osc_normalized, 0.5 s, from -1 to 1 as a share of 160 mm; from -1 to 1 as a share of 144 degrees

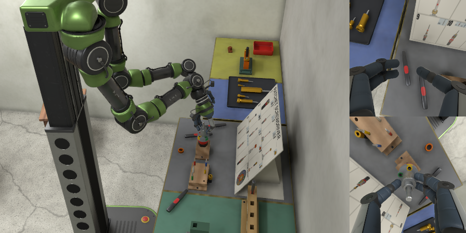R 475 84 1003, 0 0 -100, -76 65 0, 26, tips 0 -22 145, 12 21 146, -12 21 147. L 522 280 983, 58 0 -82, 0 -100 0, 32, tips 0 25 130, 12 -24 131, -12 -24 131. Base. Camera 424 -1361 2223, -4 78 -62, 100 4 -2

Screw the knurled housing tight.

[-0.002, 0.011, 0.000, 0.000, 0.002, 0.395, 0.48, 0.000, -0.010, 0.000, 0.000, 0.011, 0.001, 0.000, 0.011, 0.001, -0.001, -0.002, 0.001, 0.000, 0.000, 0.000, 0.49, 0.000, 0.000, 0.000, 0.000, 0.000, 0.000, 0.000, 0.000, 0.000, 0.000, 0.000, 0.000]
